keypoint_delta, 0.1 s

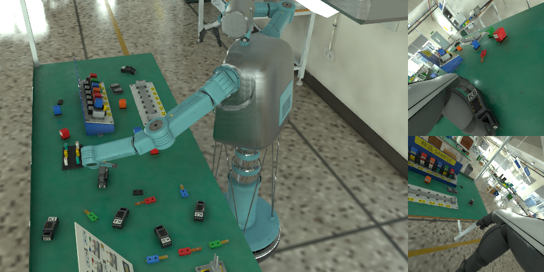R 63 917 2122, 0 100 0, -89 0 45, 96, tips 15 -12 123, 21 106 124, 4 106 125. L -391 1179 1306, 0 100 0, 9 0 -100, 82, tips 15 2 124, 21 -95 125, 4 -96 125. Base. Camera 1993, 2 59 81, 100 -3 0

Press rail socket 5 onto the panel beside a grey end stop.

R500500500t500500500i500500500 L500499500499500515501500485t501474500i499515501m500508500 B500500500
